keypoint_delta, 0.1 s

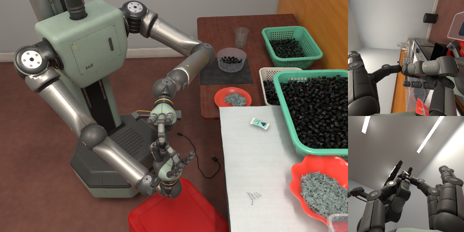R -64 611 479, -1 -100 -4, 78 2 -63, 14, tips 0 -17 144, 23 78 145, 0 14 147, -23 78 145. L -67 601 469, 0 2 -100, 0 100 2, 18, tips 0 19 129, 23 -99 133, 0 -17 130, -23 -99 132. Camera 813, -4 72 70, 100 6 0

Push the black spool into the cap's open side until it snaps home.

R500500500511500492489500509t500506498i500501499m500490497r500501499 L499501503501495499501504499t500500500i500497498m500500500r500495496
